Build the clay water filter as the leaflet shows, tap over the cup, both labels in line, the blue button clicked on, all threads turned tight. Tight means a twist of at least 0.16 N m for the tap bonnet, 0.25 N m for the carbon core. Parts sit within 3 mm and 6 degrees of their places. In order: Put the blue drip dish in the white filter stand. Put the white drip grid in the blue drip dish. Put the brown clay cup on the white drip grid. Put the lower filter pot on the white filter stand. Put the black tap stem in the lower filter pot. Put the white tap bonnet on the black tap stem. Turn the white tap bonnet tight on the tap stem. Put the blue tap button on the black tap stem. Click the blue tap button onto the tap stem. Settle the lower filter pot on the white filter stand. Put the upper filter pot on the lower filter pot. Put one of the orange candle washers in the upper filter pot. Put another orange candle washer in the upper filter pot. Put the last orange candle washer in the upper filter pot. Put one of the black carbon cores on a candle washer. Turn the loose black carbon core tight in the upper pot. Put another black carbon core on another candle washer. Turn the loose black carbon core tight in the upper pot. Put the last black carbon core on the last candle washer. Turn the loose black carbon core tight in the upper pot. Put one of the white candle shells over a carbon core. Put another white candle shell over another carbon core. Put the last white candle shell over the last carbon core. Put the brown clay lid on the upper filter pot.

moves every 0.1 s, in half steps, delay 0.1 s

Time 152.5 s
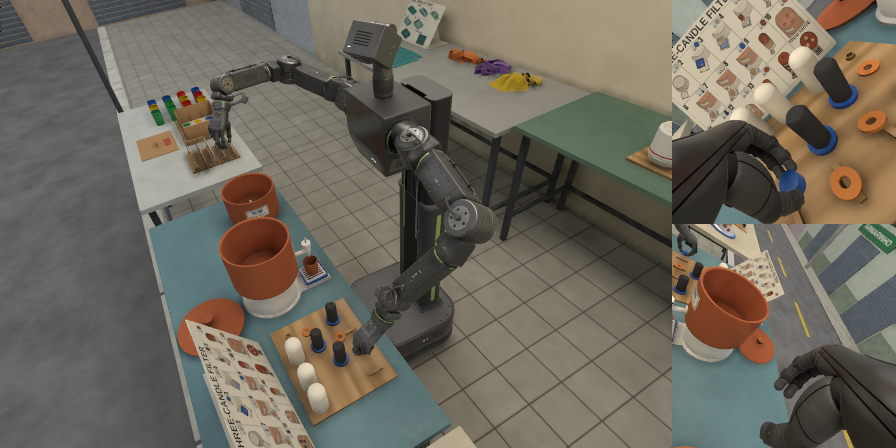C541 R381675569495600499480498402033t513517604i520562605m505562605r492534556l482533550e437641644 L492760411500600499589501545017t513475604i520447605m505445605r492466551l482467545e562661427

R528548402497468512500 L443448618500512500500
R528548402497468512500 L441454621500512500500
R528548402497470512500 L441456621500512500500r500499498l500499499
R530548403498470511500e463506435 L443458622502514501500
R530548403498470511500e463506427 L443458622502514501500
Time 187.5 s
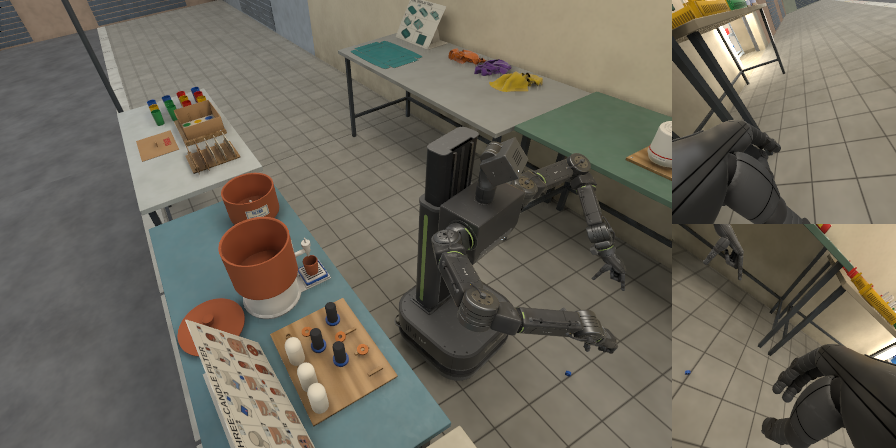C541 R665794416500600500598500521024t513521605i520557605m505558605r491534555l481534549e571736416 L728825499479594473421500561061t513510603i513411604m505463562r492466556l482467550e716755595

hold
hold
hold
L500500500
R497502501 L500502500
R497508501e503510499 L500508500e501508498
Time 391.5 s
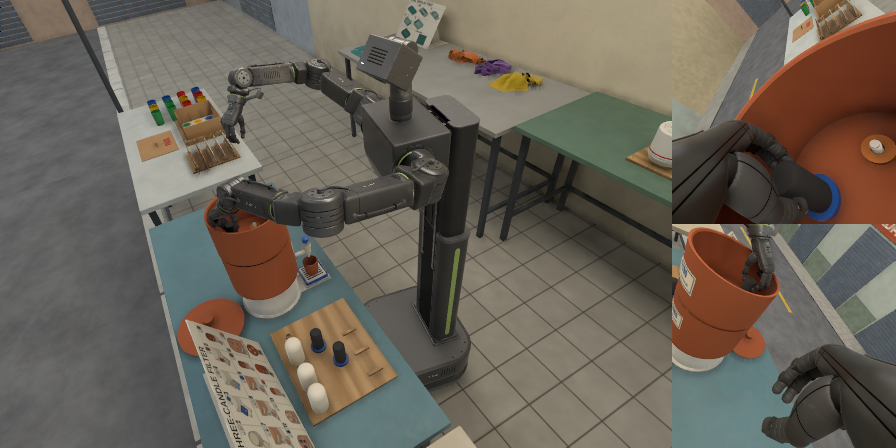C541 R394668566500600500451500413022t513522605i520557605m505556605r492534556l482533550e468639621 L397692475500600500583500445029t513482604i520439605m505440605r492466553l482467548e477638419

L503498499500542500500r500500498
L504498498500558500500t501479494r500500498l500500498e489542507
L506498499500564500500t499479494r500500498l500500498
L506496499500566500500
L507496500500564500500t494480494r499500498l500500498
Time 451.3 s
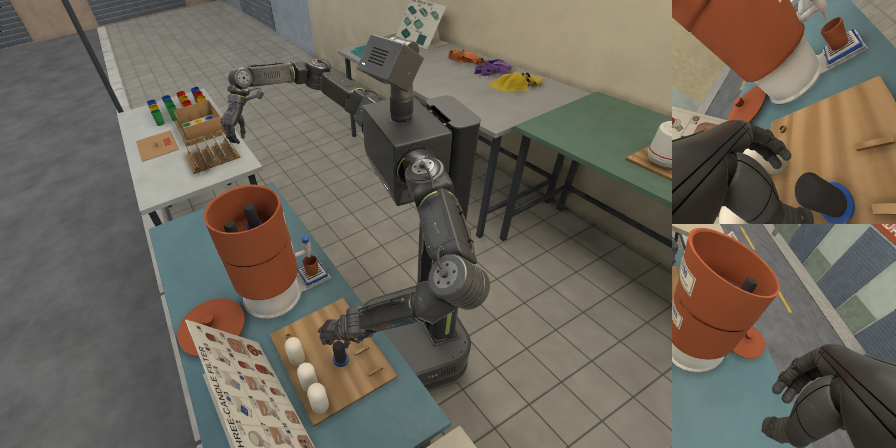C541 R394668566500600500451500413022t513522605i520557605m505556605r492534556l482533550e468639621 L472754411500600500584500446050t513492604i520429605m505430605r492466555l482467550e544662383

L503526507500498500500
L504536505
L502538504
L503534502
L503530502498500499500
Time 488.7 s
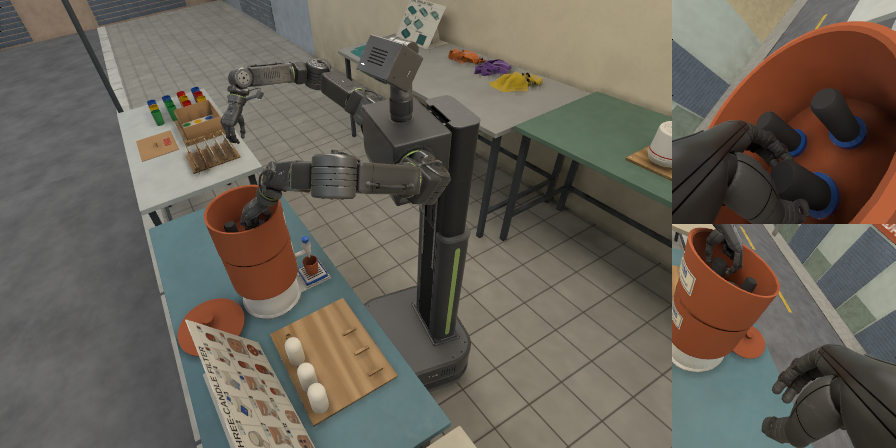C541 R394668566500600500451500413022t513522605i520557605m505556605r492534556l482533550e468639621 L420693474501600500599499512036t513485604i520436606m505435605r492466555l482467550e486617420

L503498499499478502500i500506500m500505500
Lt499500500i500502500m500501500
Lt501492498i499505499m500504498
Lt502484496i499508498m500508497r500500498l500500498
Lt502479494i498511497m500510497l501500498
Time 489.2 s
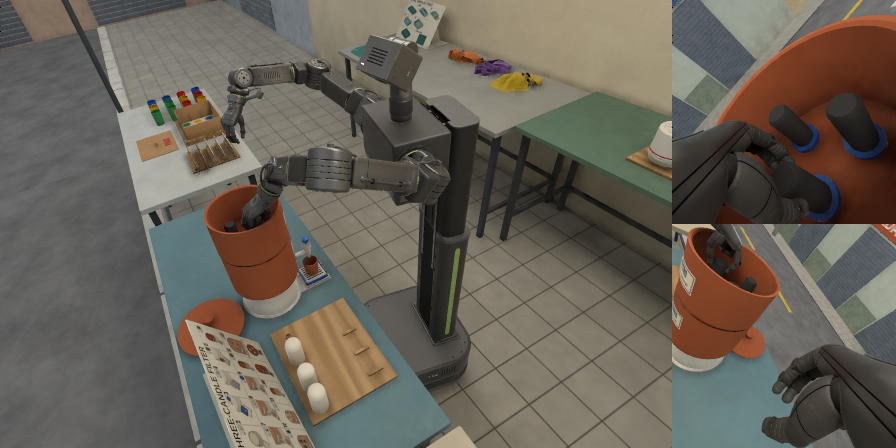C541 R394668566500600500451500413022t513522605i520557605m505556605r492534556l482533550e468639621 L420692475500600500596500527030t513482604i520440606m505439605r492466555l482467549e484616425

Lr500500497
L504498498500510500500t502479494i498512497m500510497l501500498
L503496499500530500500r499500498
L504496500500550500500r499500498l500500498
L506496499502562501500e518512459
L506498499502566501500r500500498l500500498
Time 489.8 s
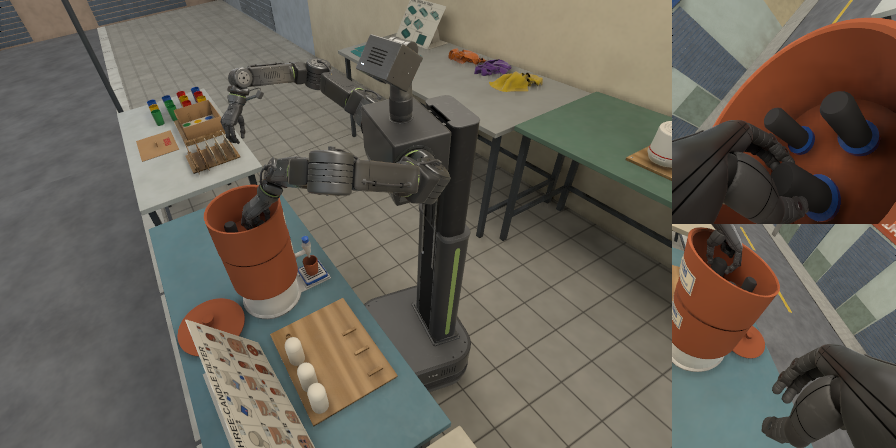C541 R394668566500600500451500413022t513522605i520557605m505556605r492534556l482533550e468639621 L420692475500600500599500514029t513482604i520441605m505440605r492466551l483467546e485617422

L506496499500566500500
L506496499500564500500
L504496498500564500500t501480494r500499498l500499499
L504496498502564501500
L504496498502566501500
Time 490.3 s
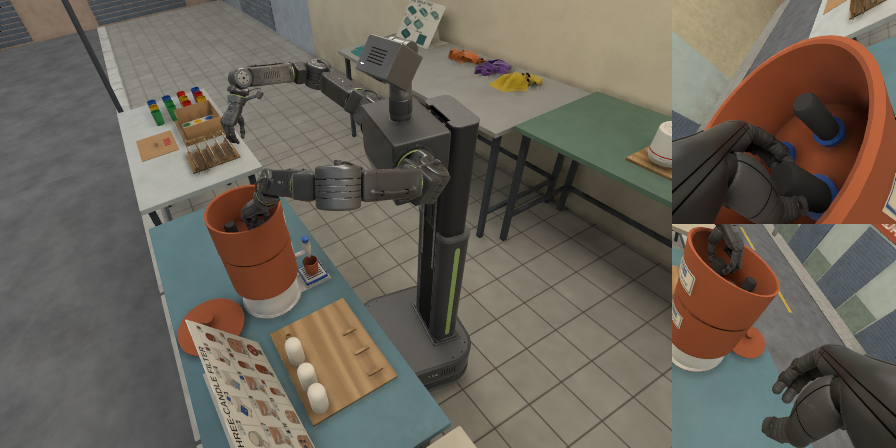C541 R394668566500600500451500413022t513522605i520557605m505556605r492534556l482533550e468639622 L420692475500600500595500467029t513481604i520440606m505440605r492466549l482467544e488620414

L506496499502566501500
L506498499500566500500
L504498498500566500500
L504496498500566500500t500480494r500499499l500499499
L506496499502554501500
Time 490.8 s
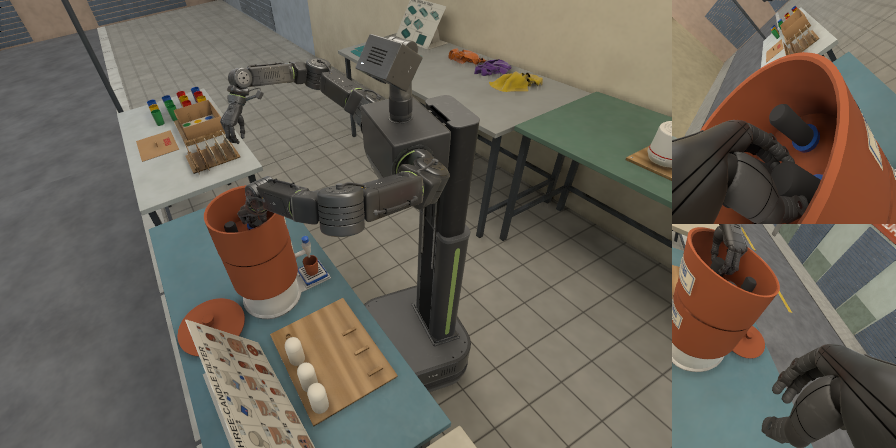C541 R394668566500600500451500413022t513522605i520557605m505556605r492534556l482533550e468639622 L420692474501600500570500428028t514481604i520440606m505440605r492465548l482466544e488631408

L506496499502534501500
hold
L506496499499506502500
Lt496480494r500499500
L506498499500500500500
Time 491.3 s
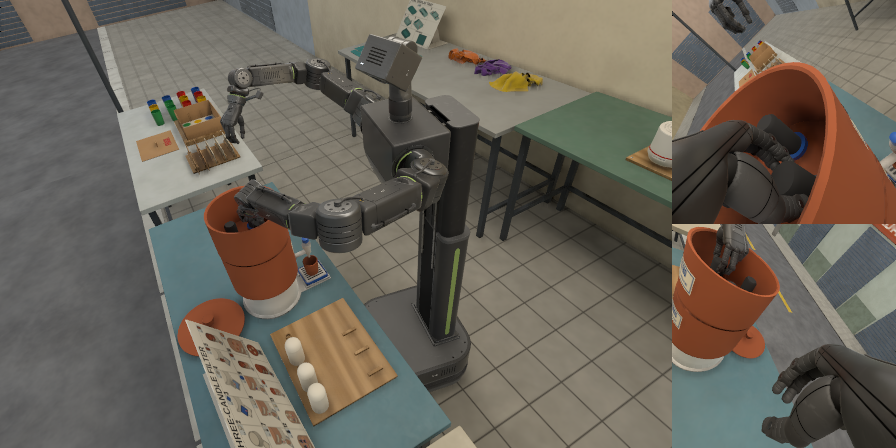C541 R394668566500600500451500413022t513522605i520557605m505556605r492534556l482533550e468639622 L420692474500600500550500414028t516481604i520440606m504440605r492465547l482465543e487638406

hold
hold
hold
hold
L506496499499514502500t495480494
L504496500499526502500
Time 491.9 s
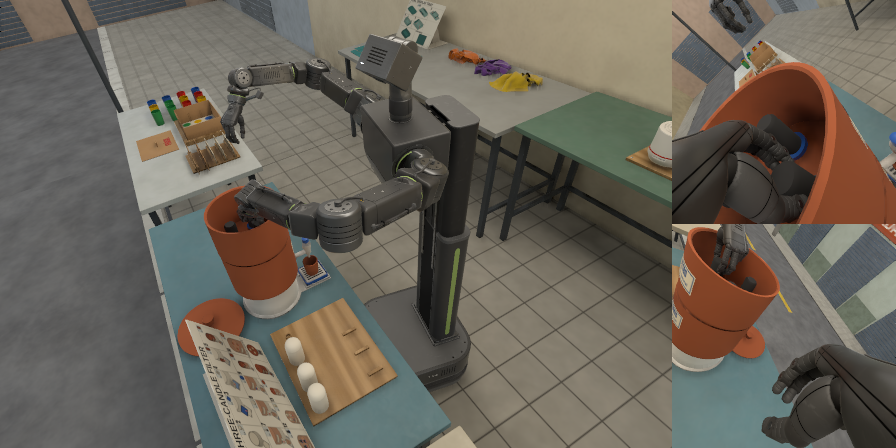C541 R394668566500600500451500413022t513522605i520557605m505556605r492534556l482533550e468639622 L420692474500600501551500414028t515481604i520440606m504440605r492464547l482465543e487638406

L504496500499538502500
L504496500499540502500
L506496499500530500500
Lt493480494m501509497
hold
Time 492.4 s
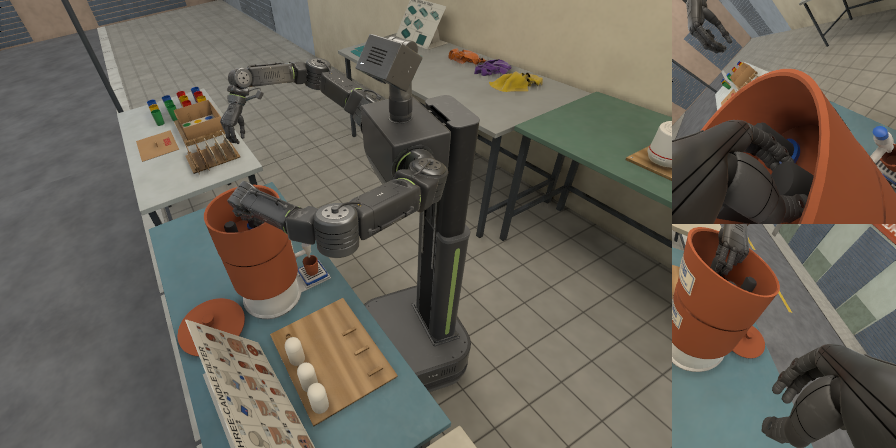C541 R394668566500600500451500413022t513522605i520557605m505556605r492534556l482533550e468639622 L420692474500600500530500405028t516481604i520440606m504440605r492464547l482465543e485643408

hold
hold
hold
L503496499499494502500t494485496i500508498m501507498
L503496499500486500500t498495499i500503499m500502499
L501496498500480500500t500501500i500499500m500499500
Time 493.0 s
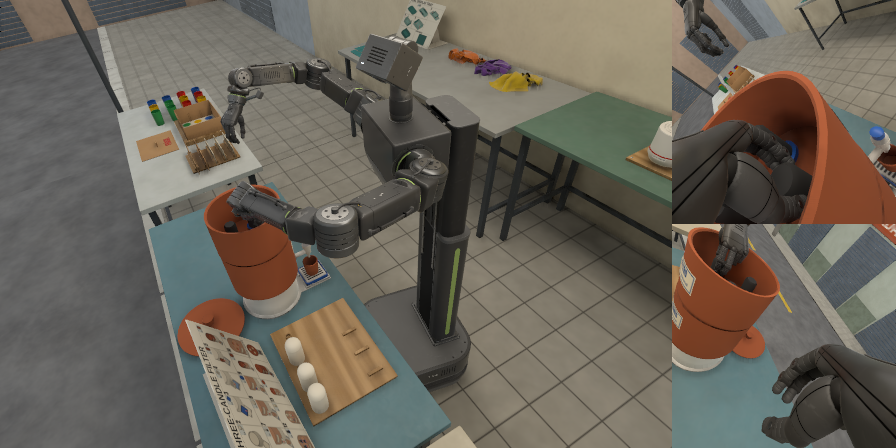C541 R394668566500600500451500413022t513522605i520557605m505556605r492534556l482533550e468639621 L420692475500600500531500405029t515482604i520441606m505440605r492464547l482465543e485643408

L502496497500476500500t500501500i499498500m500499500e507482497
L501496498499468502500t500501500i499498500m500498500
L503498499500464500500t500502500i499498500m500498500
L503498499500472500500t500505500i500494500m500495500r500501501l500500501
L504498498502484501500t499505500r500500503l501502502
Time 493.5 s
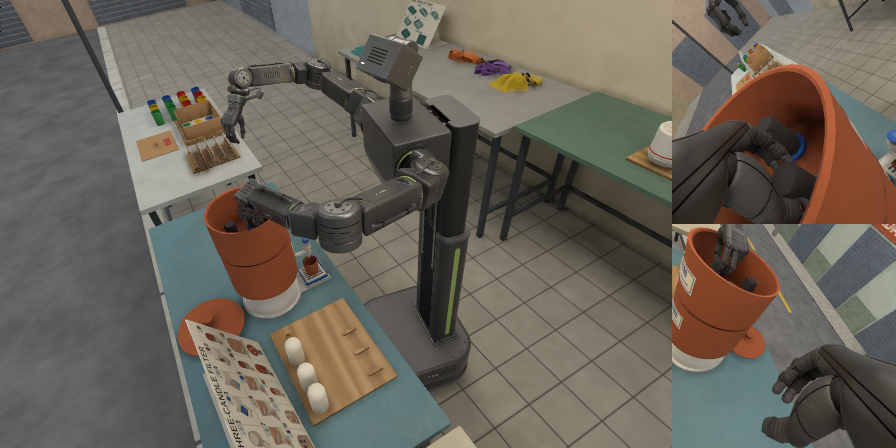C541 R394668566500600500451500413022t513522605i520557605m505556605r492534556l482533550e468639621 L420692475500600500550500414035t515485605i519438606m505437605r492464547l482465543e487638407

Lt498503500r500500504l500501504
Lt498496500i500504500m500504500r500502507l501501506
Lt498494500
Lt499494500i500505500m500505500
Lt500495500i500506500m500505500l500500501
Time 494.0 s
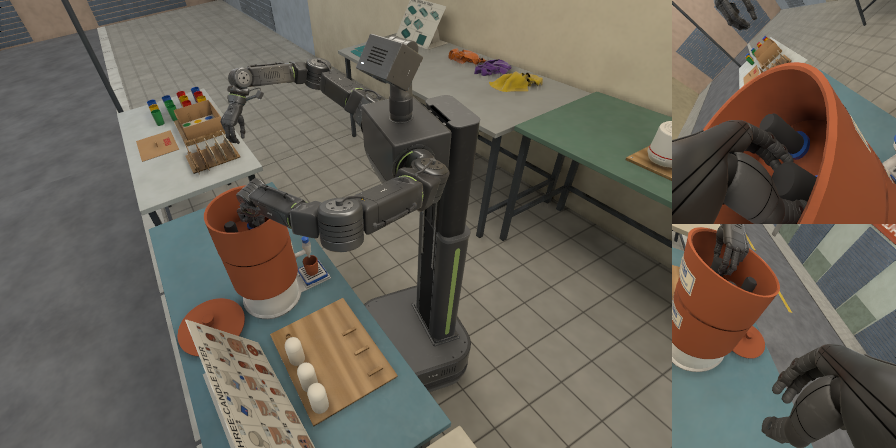C541 R394668566500600500451500413022t513522605i520557605m505556605r492534556l482533550e468639621 L420692474499600500554501416034t513484605i520437606m505437605r492466555l482467549e487637406

Lt500500499i500503500m500502500
L503500499t500493499i500504499m500504499
Lt501484496i499507498m500507497r500500498l500500498
Lt502478494i499510497m500509496
L503498499500504500500r500500497l501500498
L503498499498522499500i499510497m500510497l501500498
L503498499498542499500r500500498e484524511
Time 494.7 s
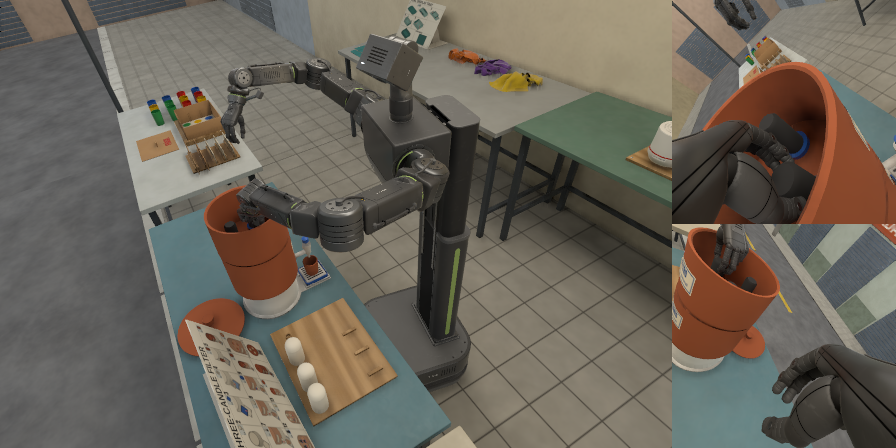C541 R394668566500600500451500413022t513522605i520557605m505556605r492534556l482533550e468639621 L420692474500600500554501416029t513481604i520440605m505440605r492466553l482467548e487637406

L503498499500556500500i499511498r500500498l500500498
L504498500500564500500t499480495r500500498l500500498
L506498499500566500500
L507498500500564500500t493480494m501507497r500500498l500500498
L506498499502546501500
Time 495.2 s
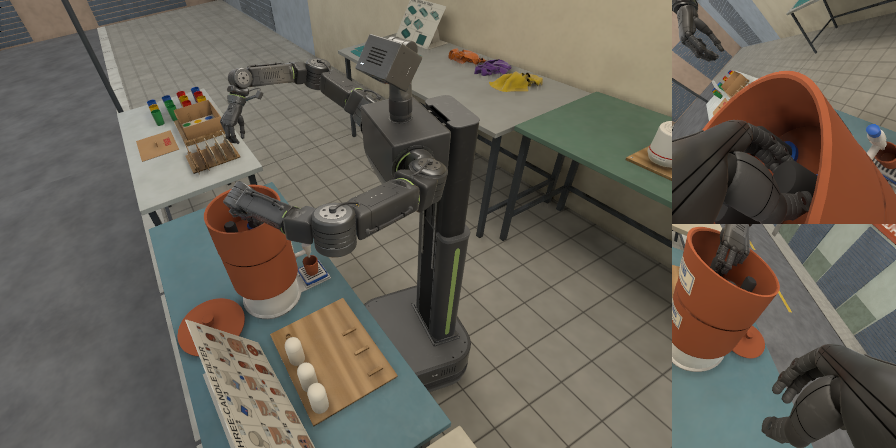C541 R394668566500600500451500413022t513522605i520557605m505556605r492534556l482533550e468639622 L420692474500600499520500402028t519481604i520440605m504441605r492467550l482467545e483643409

Lt490481494m501509497r500499498l500499499
L502498497500510500500
Lt488481494l500499499
hold
Lt488481494i499508498r499499499l500499499
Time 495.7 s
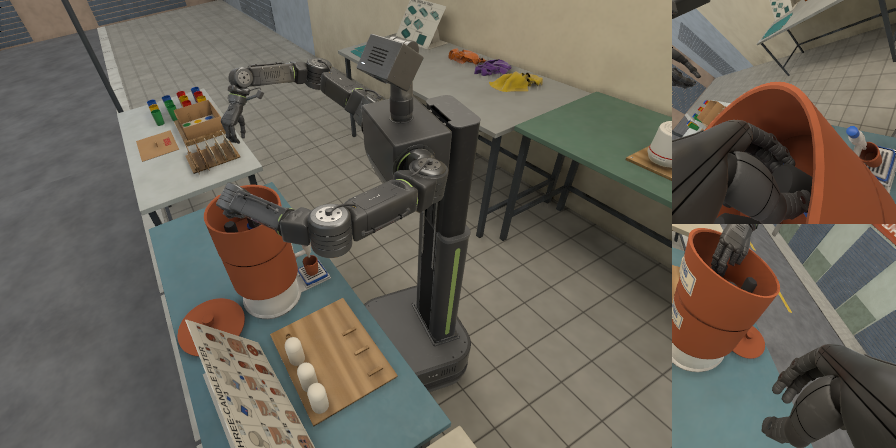C541 R395667566500600500451500413022t513522605i520557605m505556605r492534556l482533550e468639621 L421692474500600500500500400026t518480604i520442605m504440605r492466548l482466543e480646412

L501500498500500500500
hold
hold
hold
L497500498500492500500t493483495i499506498m501509497r500499500
L497498498500484500500t495492498i500503499m501504499
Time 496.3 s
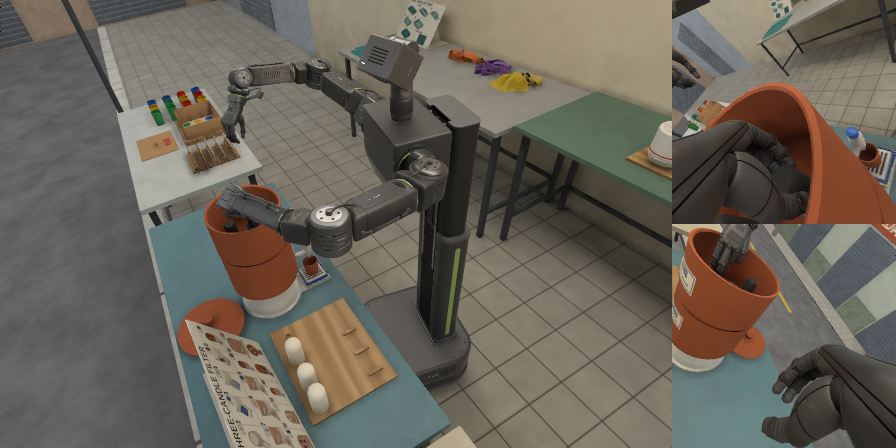C541 R395668566500600500451500413022t513522605i520557605m505556605r492534556l482533550e468639621 L421692474500600500500500400026t517480604i520443605m504440605r491465547l482465543e480646412

L495500497499478502500t500501500i500499500m499500500r500501500
L495500497499474502500i500499500m499499500r500501500
L495500497499460502500t500502500i499498500m499499500
L497500498500444500500t499502500i499499500m500498500e523474479
L501500498500430500500t498503500i499497500m500496500
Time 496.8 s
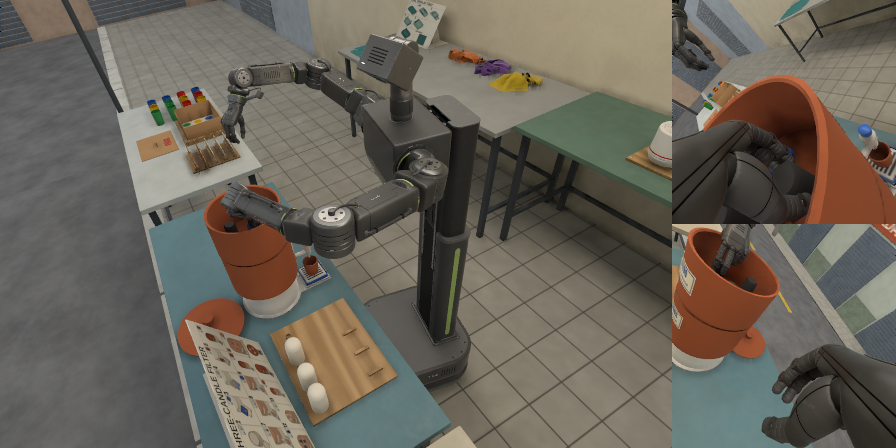C541 R394668566500600500451500413022t513522605i520557605m505556605r492534556l482533550e468639621 L420692474500600499519500402032t519483604i521439605m504438605r492465547l482465543e482645410

L506498499502430501500t496506500i499493500m501495500r500501502l500501503
L506498499502450501500t495506500i500493500r500501505
L504498500502474501500t496503500i500496500l500502505
Ll500500503
Lt498496500i500503500m500503500r500500504l501501504
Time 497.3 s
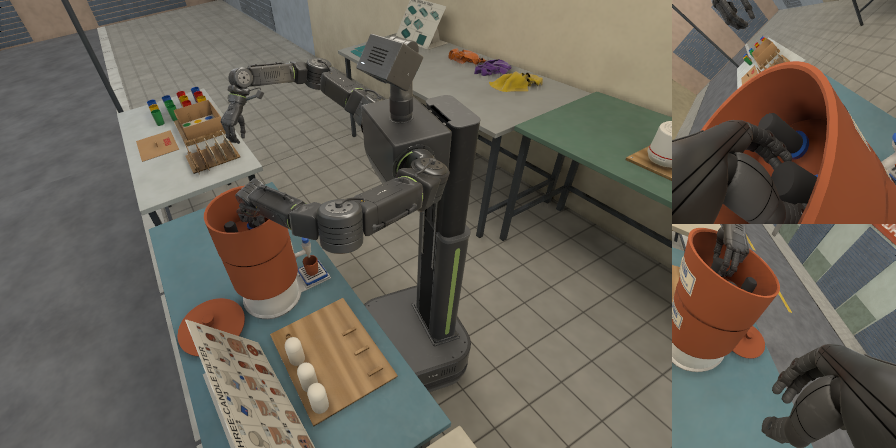C541 R394668566500600500451500413022t513522605i520557605m505556605r492534556l482533550e468639621 L420692474500600500554500416044t514489604i520432605m505433605r492466552l482467547e487638406

Lt499494500i500509500m500505500
Li500505500
Lt500496500i500505500m500505500l500500501
Lt500501500i500504500m500505500
Lt500497500i500502500m500501500
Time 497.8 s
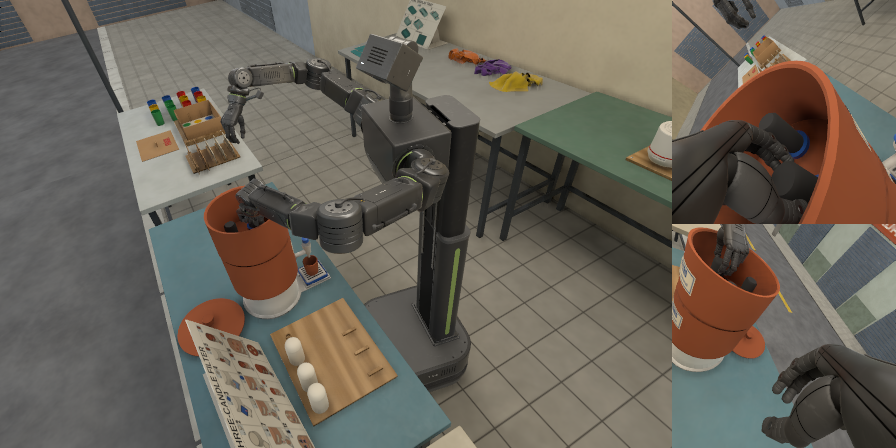C541 R394668566500600500451500413022t513522605i520557605m505556605r492534556l482533550e468639621 L420692474500600500554500416033t512484605i520439605m505439605r492467555l482467550e487638406

Lt501489498i499505499m500503499r500499499l500500499
L504498498t502481495i499509497m500507497r500500497l501500498
L504498498500502500500t502479495i499510498m500508497
L503498499500520500500t502479494i499512497m500510497r500500498l501500498
L503498499500542500500r500500498l500500498e485528509
L503498499500558500500t501480495r500500498l500500498
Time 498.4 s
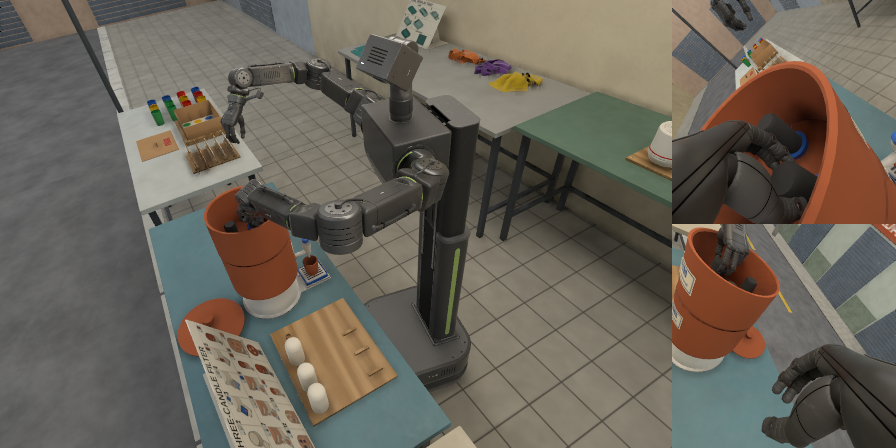C541 R394668566500600500451500413022t513522605i520557605m505556605r492534556l482533550e468639621 L420692474500600500549500413029t513482604i520440605m505441605r492466552l483467548e487639406

L504498498500564500500r500500498l500500498
L506498499500566500500t496480494m500508497r500500498l500500498
L506498499500564500500e470526533
L507498500502548501500t490480494i499513497m501507498r500500498l500499498
hold
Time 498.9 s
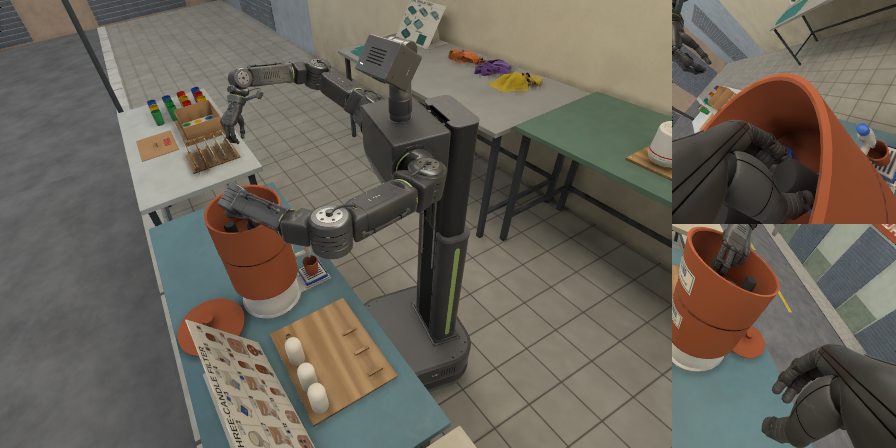C541 R394668566500600500451500413022t513522605i520557605m505556605r492534556l482533550e468639622 L419692474500600500507500400028t521481604i520439605m504443604r492467550l482467545e482646411

Lt488481494r500499498
hold
Lt487481494m501508497l500499499
hold
L504498498498498499500t493490498i500506499m501504499
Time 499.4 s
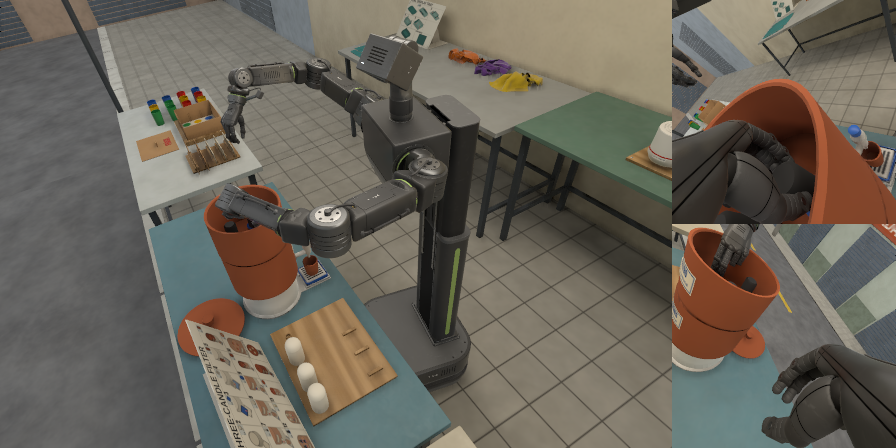C541 R394668566500600500451500413022t513522605i520557605m505556605r492534556l482533550e468639621 L420692474500600501500501400028t517482604i520440605m504441605r492466548l482466543e480647412

L504498498500490500500t503500500i500501500m500501500l500501501
L504498498500484500500t503501500i500499500m500499500
L504498498500478500500t503501500i499498500m500498500
L504498498500482500500t502501500i499498500m500498500
L504498498500488500500t501502500i500498500m500497500
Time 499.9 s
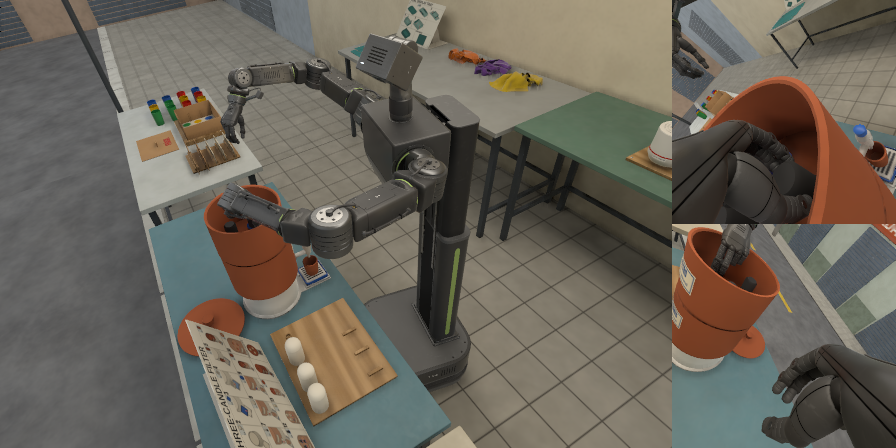C541 R394668566500600500451500413022t513522605i520557605m505556605r492534556l482533550e468639621 L420692474500600500510500400032t519484605i520438606m504439605r492466547l482466544e481646411

L503478499t498507500i500492500m500491500r500501502l500500501
L503438499t496506500i500493500m501492500r500501505l501501503e501468506
L507400493t495505500i500495500r500500504e507450504
L515376483t496502500m501499500r500500503e514442500
L533386462t497504500i500496500m500497500r500500502l500500501e532452480
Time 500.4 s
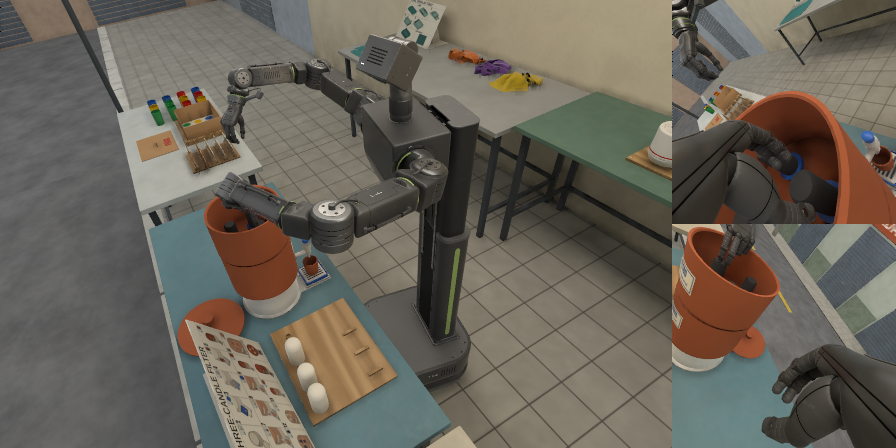C541 R394668566500600500451500413022t513522605i520557605m505556605r492534556l482533550e468639621 L420682474500600500513500401047t515490605i520431606m505431605r492466552l482467547e483642410

L555416435t498509500i500492500m500492500l500500501e551468456
L571458410r500500502l500500501e572490434
L578494393l500500501
L573520383r500500502l500500501
L563532377l500500501
